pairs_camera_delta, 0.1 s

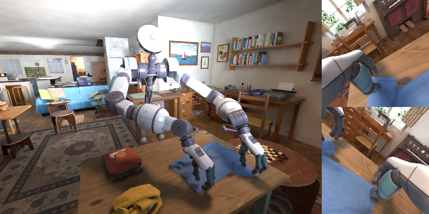R 183 332 650, 1 96 27, 56 22 -80, 25, tips 22 37 152, 30 81 154, 6 84 154. L 449 304 728, 2 96 28, -47 -24 85, 35, tips 21 -30 153, 30 -86 154, 6 -86 154. Base. Camera 1308, -2 -96 -27

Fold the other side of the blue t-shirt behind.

R: position x=-4 y=+10 z=+3 rotation rx=-0.2 ry=+0.2 rz=+0.2 grip=+10 thumb thumb_x=-1 thumb_y=-7 thumb_z=+1 index index_x=+0 index_y=+5 index_z=+1 middle middle_x=+0 middle_y=+1 middle_z=+0 | L: position x=+8 y=+9 z=+3 rotation rx=+0.0 ry=-3.2 rz=-0.9 grip=-1 thumb thumb_x=+0 thumb_y=+0 thumb_z=+0 index index_x=+0 index_y=+0 index_z=+0 middle middle_x=+0 middle_y=+0 middle_z=+0 | base forward=+0 left=+0 turn_left=+0.0
